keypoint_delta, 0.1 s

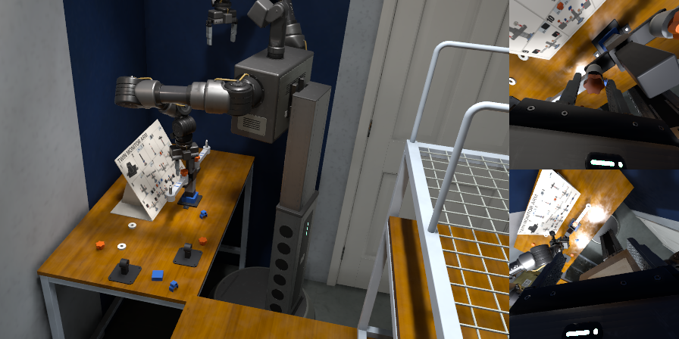R -98 532 1950, 0 100 0, 77 0 64, 110. L -220 1022 1702, 0 100 0, 91 0 41, 44. Base. Camera 2013, 4 50 86, 100 -7 0

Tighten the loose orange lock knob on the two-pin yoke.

L500500500481500525521500475 B500500500
